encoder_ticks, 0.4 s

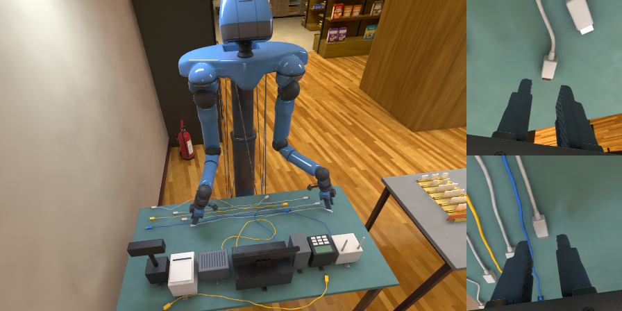R joints 11 -9 103 -21 -87 73, 381 -357 59, 4 -37 -93, 99 10 0, 28. L joints 30 -9 103 -8 -73 21, 393 426 58, 25 29 -93, -76 65 0, 28. Torso joints 802. Base. Camera 1206 -175 1195, -76 6 -64, 11 99 -5
2177,1942,3222,1811,1057,2875,28,2386,1942,3219,1962,1221,2285,28,802,0,0,2048

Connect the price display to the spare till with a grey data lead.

2185,1944,3215,1810,1060,2878,28,2386,1941,3218,1959,1223,2290,28,802,0,0,2048
